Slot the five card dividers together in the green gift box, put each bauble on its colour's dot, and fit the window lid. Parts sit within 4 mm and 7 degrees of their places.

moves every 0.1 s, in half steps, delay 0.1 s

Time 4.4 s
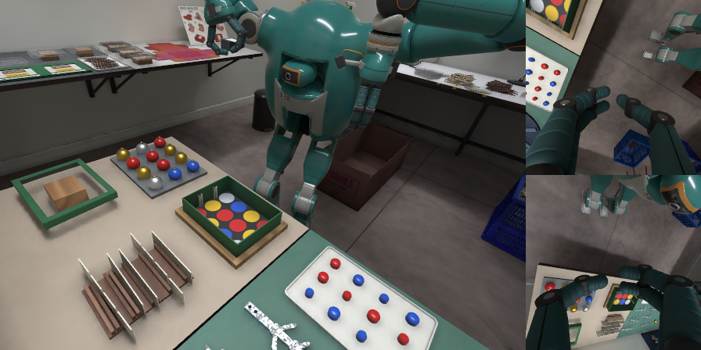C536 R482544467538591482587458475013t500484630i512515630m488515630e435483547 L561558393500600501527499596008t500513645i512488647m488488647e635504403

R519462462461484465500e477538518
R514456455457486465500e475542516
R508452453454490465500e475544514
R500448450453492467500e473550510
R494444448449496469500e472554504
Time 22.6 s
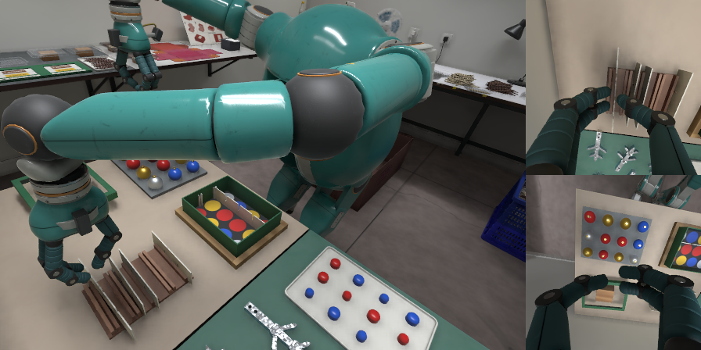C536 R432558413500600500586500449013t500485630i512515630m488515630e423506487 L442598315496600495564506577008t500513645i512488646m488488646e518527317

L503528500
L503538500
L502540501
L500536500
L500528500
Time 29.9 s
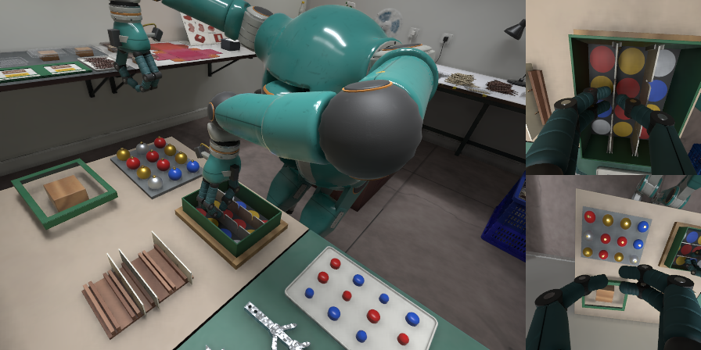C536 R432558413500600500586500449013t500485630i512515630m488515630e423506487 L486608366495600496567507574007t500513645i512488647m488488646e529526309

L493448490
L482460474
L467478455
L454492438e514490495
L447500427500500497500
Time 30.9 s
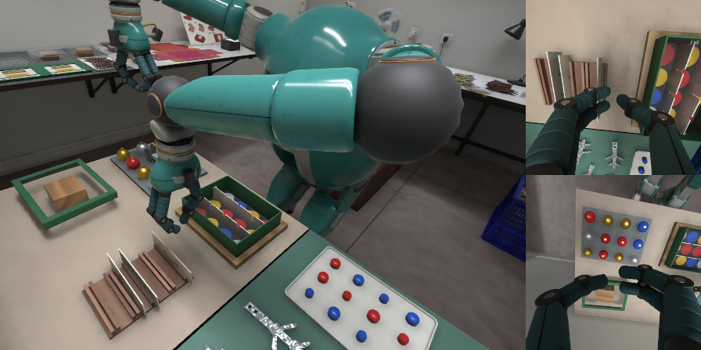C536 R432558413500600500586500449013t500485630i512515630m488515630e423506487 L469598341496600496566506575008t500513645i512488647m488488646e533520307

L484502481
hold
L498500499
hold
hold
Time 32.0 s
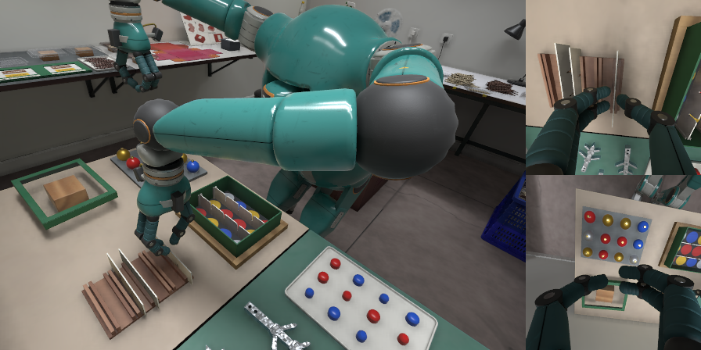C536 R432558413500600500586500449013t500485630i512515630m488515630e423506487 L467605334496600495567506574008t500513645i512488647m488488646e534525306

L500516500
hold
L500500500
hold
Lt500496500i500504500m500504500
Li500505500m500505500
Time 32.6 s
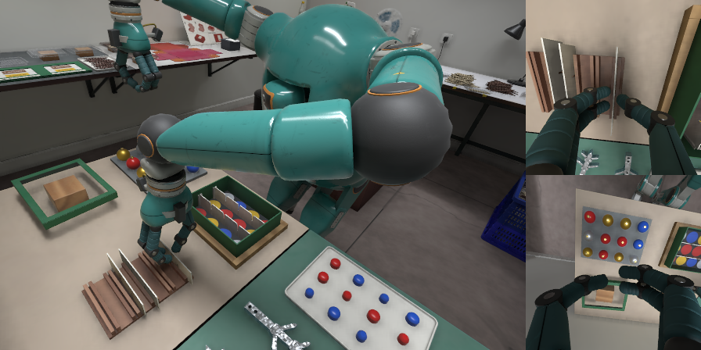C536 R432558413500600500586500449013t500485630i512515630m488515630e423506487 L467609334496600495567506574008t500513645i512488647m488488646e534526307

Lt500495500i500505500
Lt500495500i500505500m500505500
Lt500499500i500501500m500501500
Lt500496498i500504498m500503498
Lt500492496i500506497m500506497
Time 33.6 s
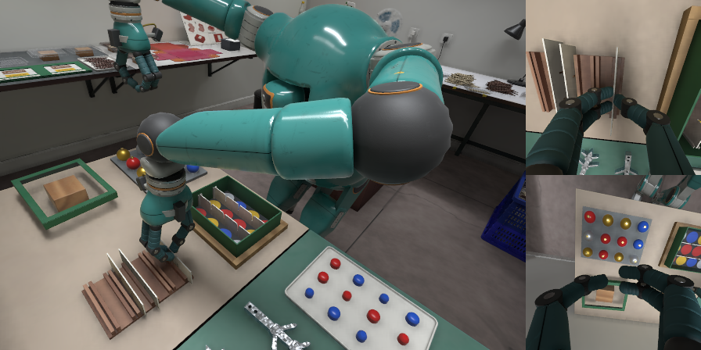C536 R432558413500600500586500449013t500485630i512515630m488515630e423506487 L467607334496600495567506574000t500508645i512493646m488493646e534525306

L502434501
L505438506501492498500
L512454514500482497500
L518474523500468497500
L523488532501454496500
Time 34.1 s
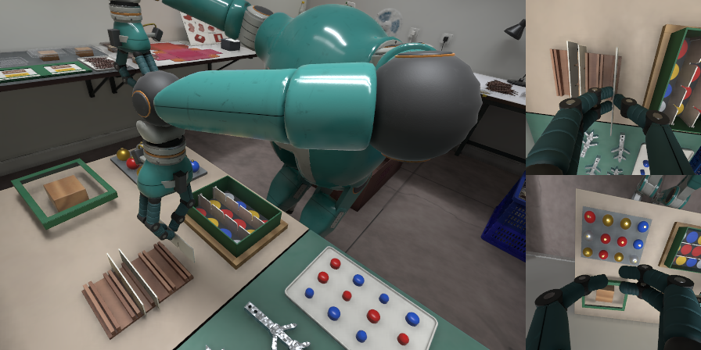C536 R432558413500600500586500449013t500485630i512515630m488515630e423506487 L469593335497600495562506578000t500507645i512493647m488493646e536518306

L529498537500446493500e491488506
L530500540500444493500e491488506
L530500540499442494500e491492506
L531502541501442496500e495494504
L533502540501442496500
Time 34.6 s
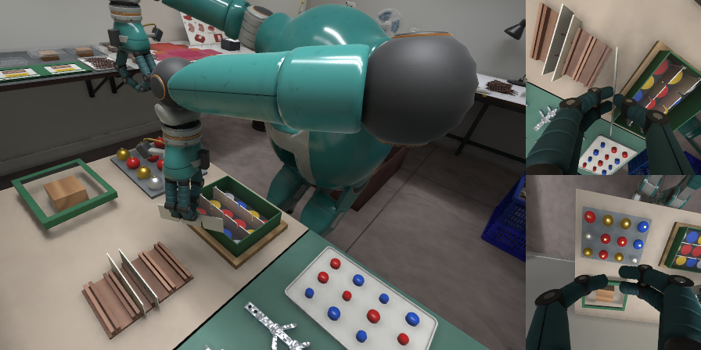C536 R432558413500600500586500449013t500485630i512515630m488515630e423506487 L476591345504600495520505598000t500507645i512493647m488493646e534515308

L533500540502442494500
L531500541502444494500
L530500540499444494500
L533500540499442494500
L533500540501442496500
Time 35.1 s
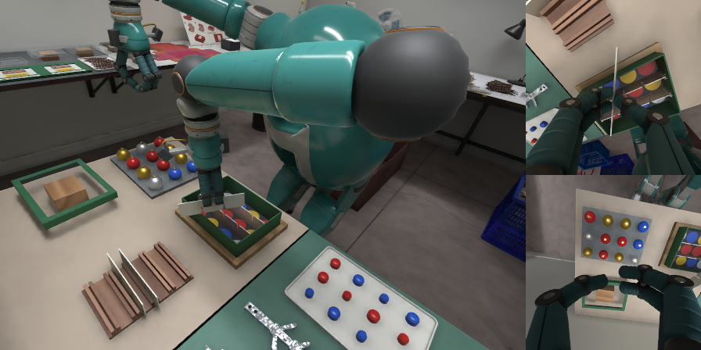C536 R432558413500600500586500449013t500485630i512515630m488515630e423506487 L485592356511599498468505595000t500507645i512493647m488493646e533515308

L529502537501446496500e499490502
L526502532502454494500e499492502
L519500524501466496500
L512500517500476497500
hold
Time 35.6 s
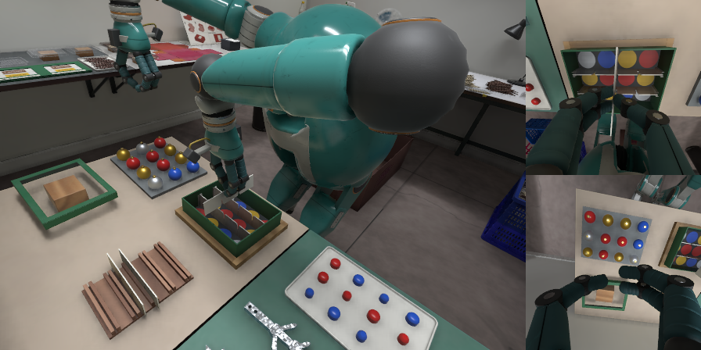C536 R432558413500600500586500449013t500485630i512515630m488515630e423506487 L492592365514599504430507571000t500507645i512493647m488493646e532514309

L502500501
hold
hold
L500506500500498500500
L498512499
L498516499499500502500
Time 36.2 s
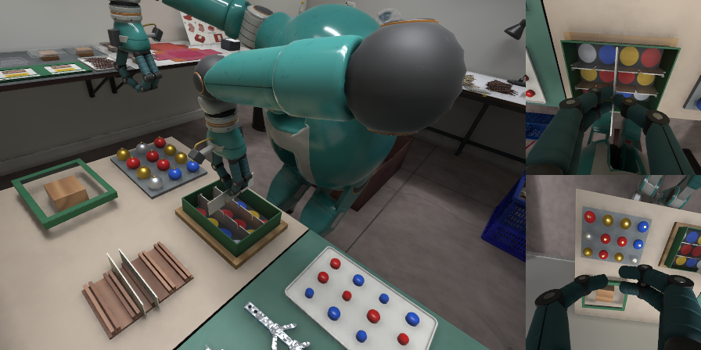C536 R432558413500600500586500449013t500485630i512515630m488515630e423506487 L493592366515599505426508567000t500507645i512493647m488493646e532514309

L498516499
L498516499499500502500
L498514499498500503500
L500516500495500506500
L502516504492500507500
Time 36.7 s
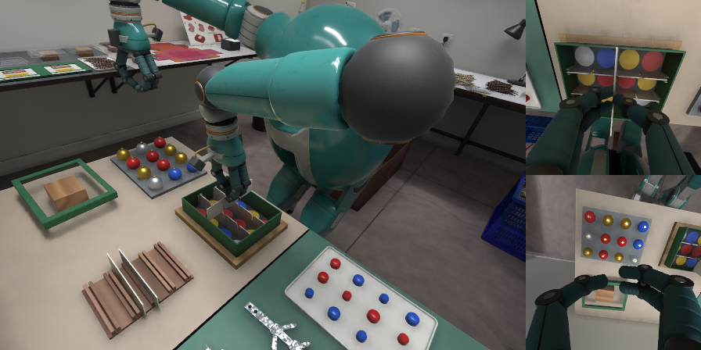C536 R432558413500600500586500449013t500485630i512515630m488515630e423506487 L493597366512599503426507567000t500507645i512493647m488493646e531516309

L504522505492500507500
L502528504491500508500
L503532502492500507500
L503532502495500504500
L502534501
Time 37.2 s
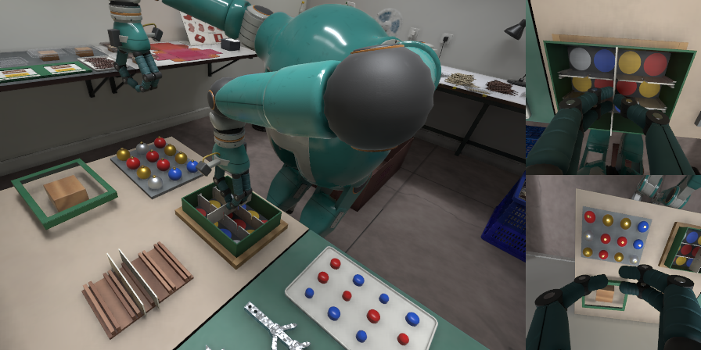C536 R432558413500600500586500449013t500485630i512515630m488515630e423506487 L493603367506600496426507567000t500507645i512493647m488493646e528519310

L502532501
L503524500
L501514498
L500508500
hold
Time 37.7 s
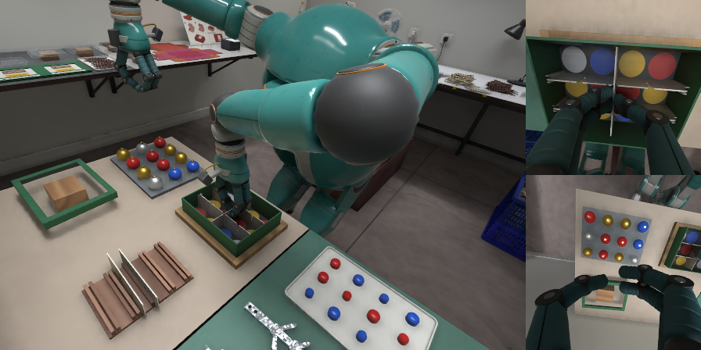C536 R432558413500600500586500449013t500485630i512515630m488515630e423506487 L494609367506600495426507567000t500507645i512493647m488493646e527523310

L500504500500500500500
L501504498
Lt500493496i500506497m500506497
Lt500498499i500502499m500502499
Lt500501500i500499500m500499500
Lt500502500i500498500m500498500
Lt500503500i500496500m500496500
Lt500504500m500496500
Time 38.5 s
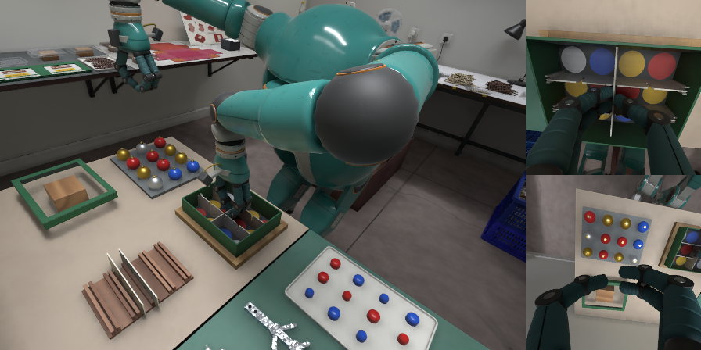C536 R432558413500600500586500449013t500485630i512515630m488515630e423506487 L494609367506600495426507567000t500509645i512492647m488492646e527523310

Li500497500m500497500
Li500498500
L500498500e496492502
L500486500
L500472500
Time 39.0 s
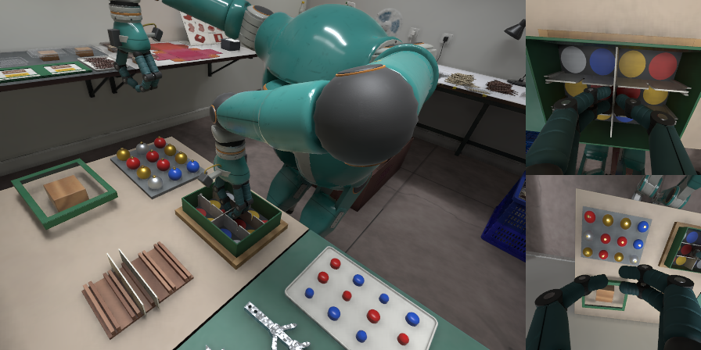C536 R432558413500600500586500449013t500485630i512515630m488515630e423506487 L494609367506600495426507567007t500513645i512488646m488488646e527523310

L497450498
L496442495500502500500
L488452486500514500500
L479472474500528500500
L467490460500542500500
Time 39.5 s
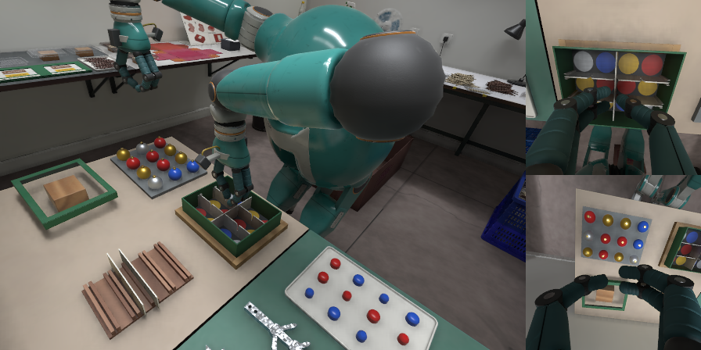C536 R432558413500600500586500449013t500485630i512515630m488515630e423506487 L492598365505600495429507570007t500513645i512488646m488488646e530516310

L459498451500550500500e510496497
L455502446500554500500e511496496
L454502445500554500500
L455504443498554499500
L455500443499556502500
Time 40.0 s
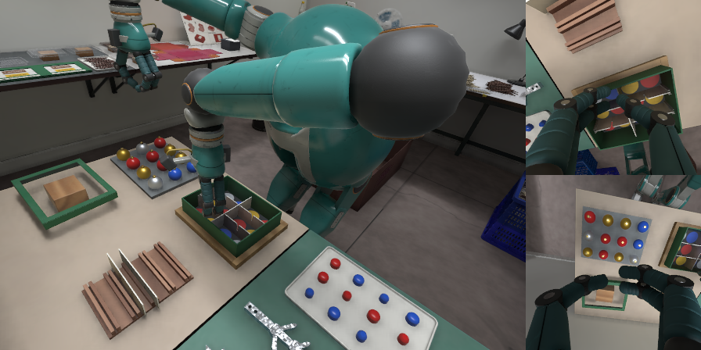C536 R432558413500600500586500449013t500485630i512515630m488515630e423506487 L482597353503600494465507594007t500513645i512488646m488488646e533515308

L455500446499556502500
L455500446500556500500
L455502446500556500500
L455502443500556500500
L455502446499556502500
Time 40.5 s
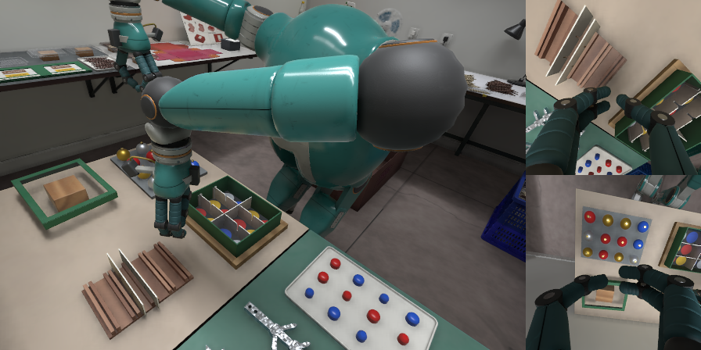C536 R432558413500600500586500449013t500485630i512515630m488515630e423506487 L470597338500600494516506599007t500513645i512488646m488488646e533518308

L455500446499554502500
L459500451500550500500e488504506
L465502456500544500500
L474500468499534502500
L483500480499522502500
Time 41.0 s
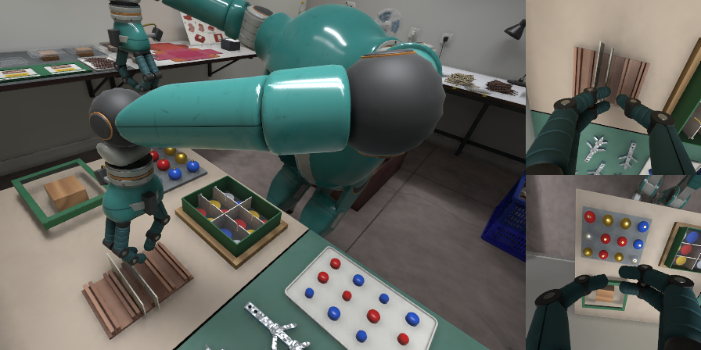C536 R432558413500600500586500449013t500485630i512515630m488515630e423506487 L458598324497600495558506581007t500513645i512488646m488488646e530520309

L491500488
L498502496500504500500
L500500500
hold
hold
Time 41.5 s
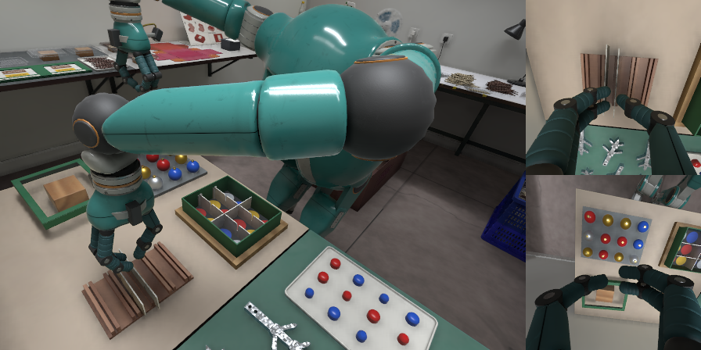C536 R432558413500600500586500449013t500485630i512515630m488515630e423506487 L456598321496600496567506574007t500513645i512488646m488488646e529521309

hold
L502518501
L502536504
L502542504
L502534501500502500500
L502524501
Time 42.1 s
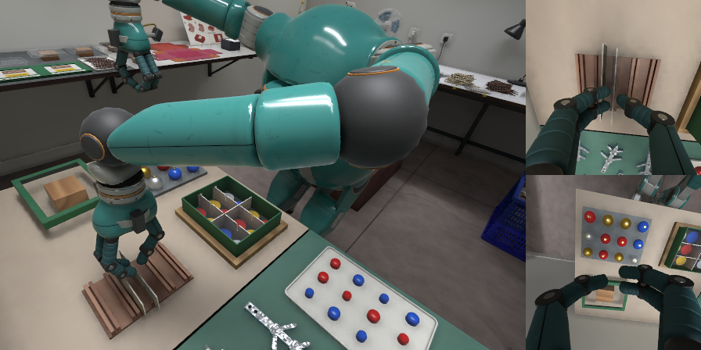C536 R432558413500600500586500449013t500485630i512515630m488515630e423506487 L456604322496600495567506574007t500513645i512488646m488488646e529524309

L502516501
L502510504
L503508502
hold
hold
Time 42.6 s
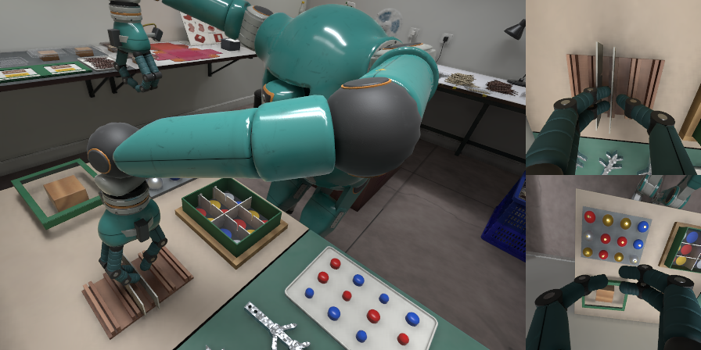C536 R432558413500600500586500449013t500485630i512515630m488515630e423506487 L457608322496600495567506574007t500513645i512488646m488488646e528526309

L500500500
hold
Lt500497500i500504500m500503500
Lt500496500i500505500m500504500
Lt500496500
Lt500496500i500502500m500504500
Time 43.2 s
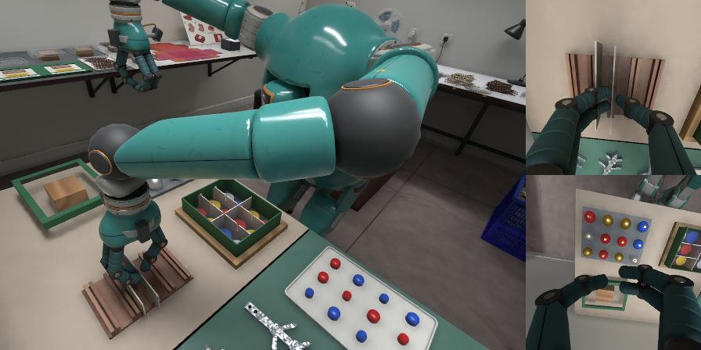C536 R432558413500600500586500449013t500485630i512515630m488515630e423506487 L457608322496600495567506574004t500511645i512490647m488490646e529526309

Lt500496500i500500499m500499500
Lt500498499i500503499m500502499
Lt500495497i500507497m500505497
Lt500492495i500510496m500509496
L500498500
L502484501
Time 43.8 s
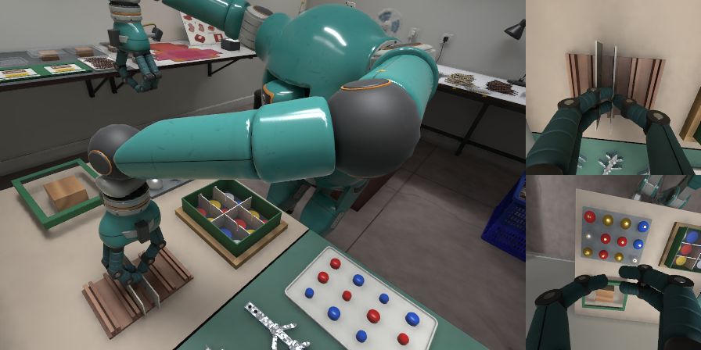C536 R432558413500600500586500449013t500485630i512515630m488515630e423506487 L457608322496600495567506574000t500507644i512492646m488492646e528526309

L500466503
L499446502i500508497
L500434503500498500500
L504438508498492499500
L511454518500484497500
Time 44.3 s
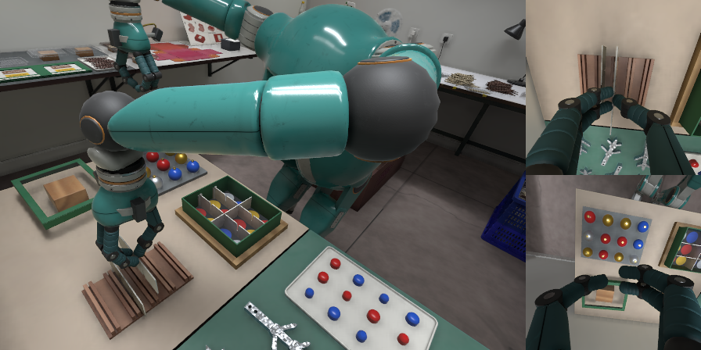C536 R432558413500600500586500449013t500485630i512515630m488515630e423506487 L457596323496600495566506574000t500507644i512493646m488492646e530521309

L519474537501468496500e499474504
L527488553501454496500
L531498561501446496500
L533502563501442496500
L533502565500442493500
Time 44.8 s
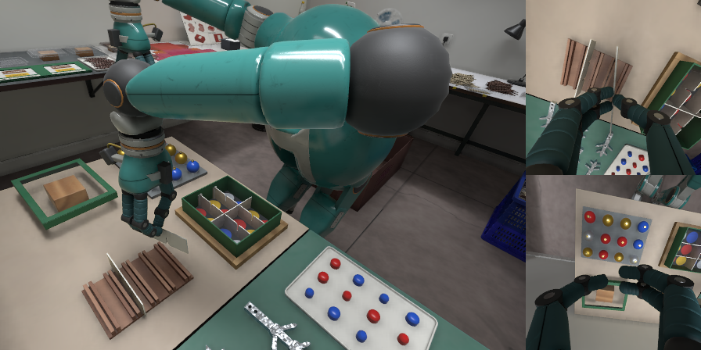C536 R432558413500600500586500449013t500485630i512515630m488515630e423506487 L464591335501600494535505594000t500507644i512493646m488492646e530515310

L533500565500444493500
L533500565501442496500
L533500565501442496500e488490509
L533500565502442494500e487486510
L535502564502442494500
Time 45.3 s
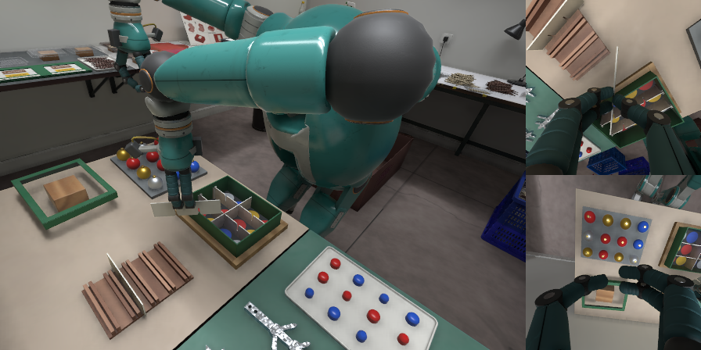C536 R432558413500600500586500449013t500485630i512515630m488515630e423506487 L473591353509600497483505598000t500507644i512493646m488492646e527513312

L535502564499442494500
L535502564500444493500
L531500559501448496500
L527498550501452496500
L521500538501464496500
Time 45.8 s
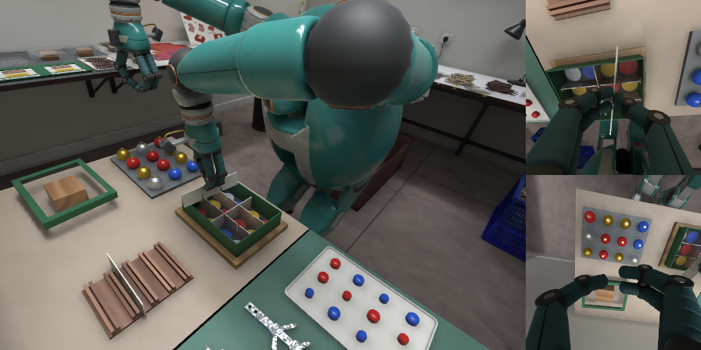C536 R432558413500600500586500449013t500485630i512515630m488515630e423506487 L482591369513599502438507578000t500507644i512493646m488492646e523511315

L514500525501476498500
L506500512501488498500
hold
hold
hold
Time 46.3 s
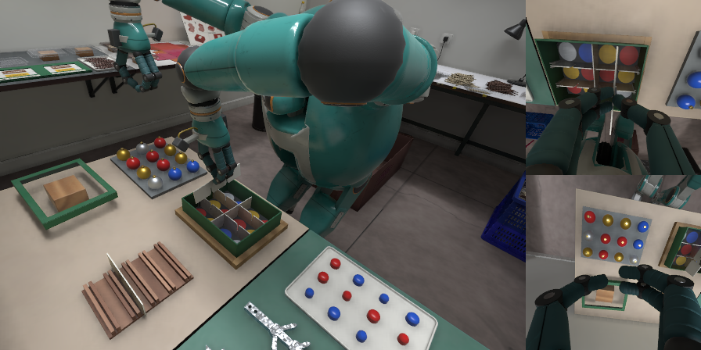C536 R432558413500600500586500449013t500485630i512515630m488515630e423506487 L485591374515599505427508568000t500507644i512493646m488492646e521511316

L500508500499498502500
L500514500498498503500
L500516500e492502507
L497516500499498502500
L497516498
L498516499496500502500
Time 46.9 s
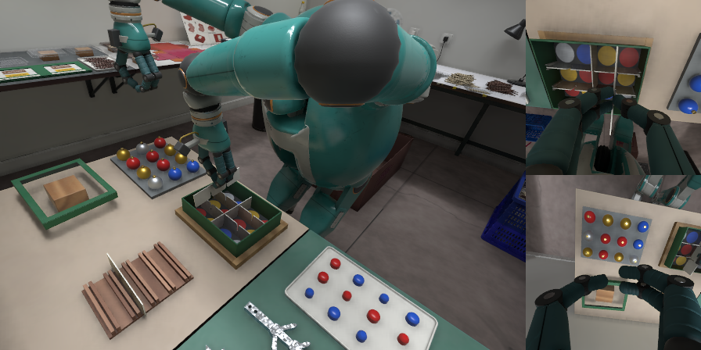C536 R432558413500600500586500449013t500485630i512515630m488515630e423506487 L484594374513599504426507567000t500507644i512493646m488492646e521512316

L500514500494500505500
L502516504492500507500
L503522502491500508500
L505528504491500508500
L503532502492500507500
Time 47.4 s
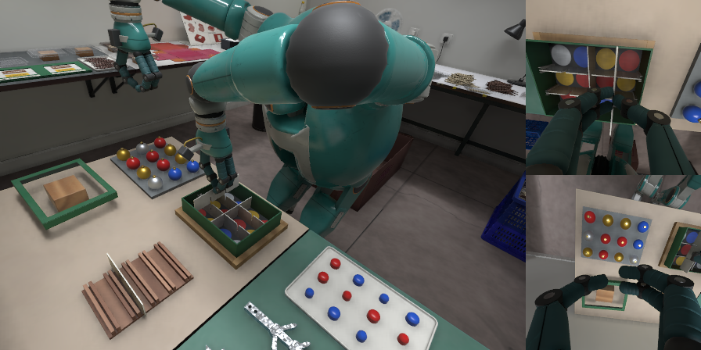C536 R432558413500600500586500449013t500485630i512515630m488515630e423506487 L485599374509600498425508566000t500507644i512493646m488492646e519513318

L502534501496500505500
L502534501
L502532501500500500500
L500526500
L501518498
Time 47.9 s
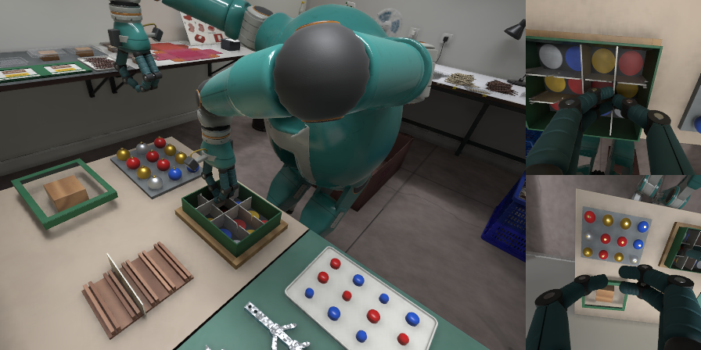C536 R432558413500600500586500449013t500485630i512515630m488515630e423506487 L485607375505600495425507566000t500507644i512493646m488493646e516517319

L501510498
hold
hold
Lt500496498i500504498m500503499
Lt500501500i500501500m500501500
Lt500502500i500498500m500498500
Lt500502500i500497500m500497500
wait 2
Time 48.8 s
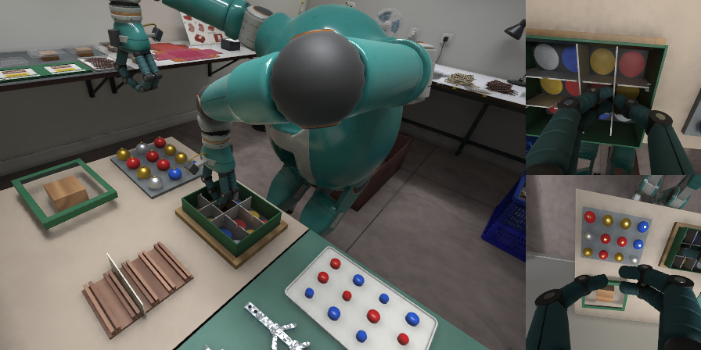C536 R432558413500600500586500449013t500485630i512515630m488515630e423506487 L485609374505600495425507566001t500509644i512492646m488491646e516519319

L500492500m500501500
L500480500t500501500i500498500m500500501
L500462500e507468500
L498444496t500502501m500498500
L491444488500508500500t500502501m500499500
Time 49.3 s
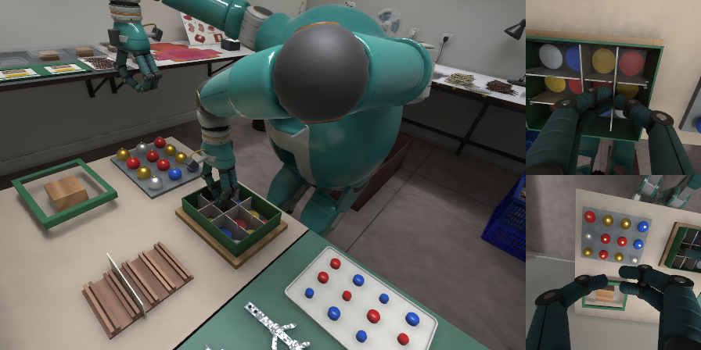C536 R432558413500600500586500449013t500485630i512515630m488515630e423506487 L485605374505600495425507566004t500510644i512489646m488490646e517516319

L485464476500522500500t500502501m500499500
L476482459500536500500t500502501
L465494443498548499500m500499500
L461500435498554499500
L459502434500556500500
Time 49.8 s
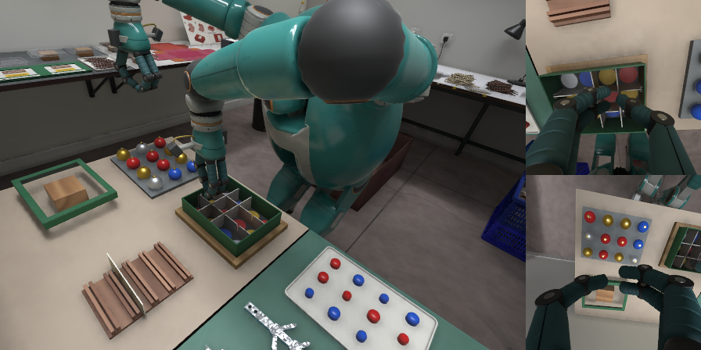C536 R432558413500600500586500449013t500485630i512515630m488515630e423506487 L480596366504600493443507582007t500513645i512488646m488489646e522511316

L458502433500556500500
L459502434500556500500
L461502433500556500500e512504491
L459502434500556500500
L459502434500556500500
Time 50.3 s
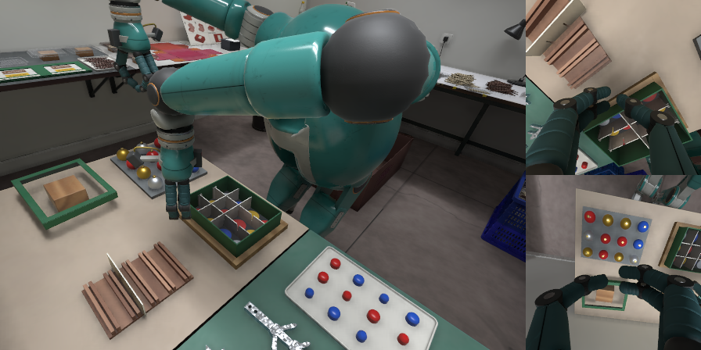C536 R432558413500600500586500449013t500485630i512515630m488515630e423506487 L469597348501600493491507599008t500513646i512488646m488488646e526513312

L459500434500556500500
L459502431499556502500
L459502434499556502500
L461502438500554500500
L465502443498550499500
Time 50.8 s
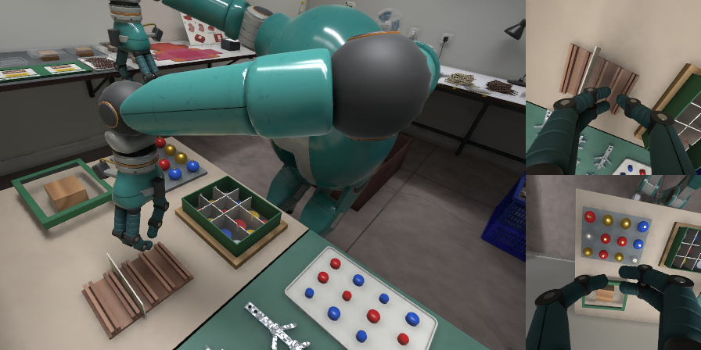C536 R432558413500600500586500449013t500485630i512515630m488515630e423506487 L458598330498600494541506591008t500513646i512488646m488488646e527517311

L471502453497540500500
L480502467499528502500
L489500482500516500500
hold
L498500499500502500500
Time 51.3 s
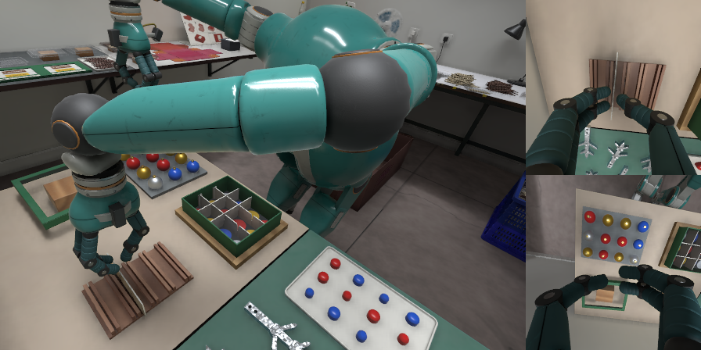C536 R432558413500600500586500449013t500485630i512515630m488515630e423506487 L451598319496600495567506574008t500513646i512488646m488488646e525521312

hold
hold
L503512500
L505526496
L505538494500502500500
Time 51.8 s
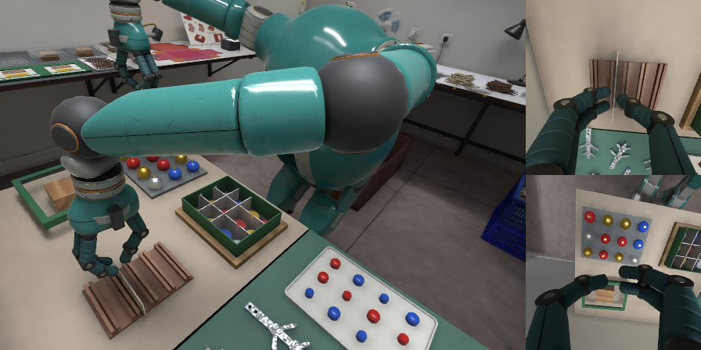C536 R432558413500600500586500449013t500485630i512515630m488515630e423506487 L451600319496600495568506573008t500513646i512488646m488488646e525521312

L504540495e497514500
L501536498
L500526500
L500516500
hold
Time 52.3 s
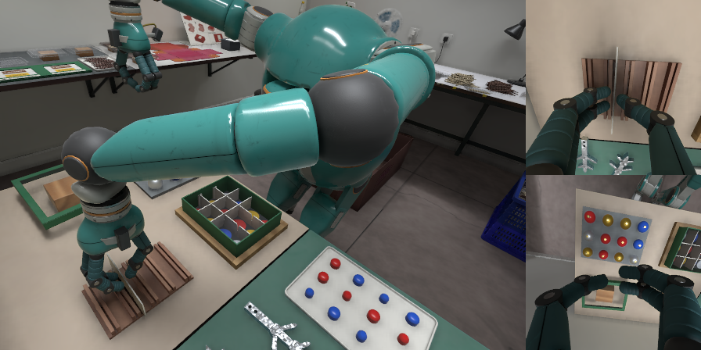C536 R432558413500600500586500449013t500485630i512515630m488515630e423506487 L452608318496600495569506573008t500513646i512488646m488488646e524525312

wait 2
Lt500495500i500504500m500504500
hold
Lt500495500
Lt500495500i500504500m500504500
Lt500499500i500504500m500504500
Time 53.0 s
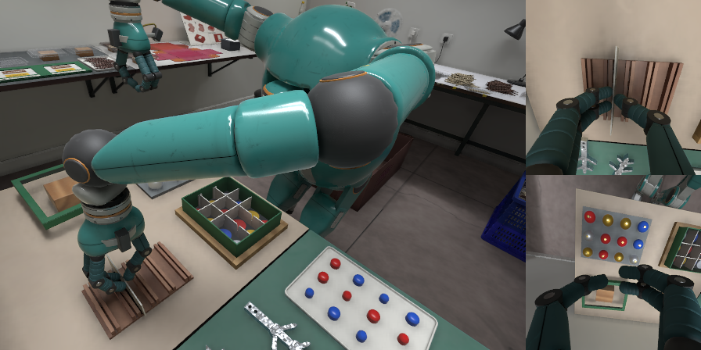C536 R432558413500600500586500449013t500485630i512515630m488515630e423506487 L452609318496600495569506573000t500509646i512491646m488491646e524526312

Lt500498499i500501500m500501500
Lt500494497i500504498m500504498
Lt500489495i500506497m500506497
L500494500t500488494i500507496m500507496
L500478500i500508497m500508497
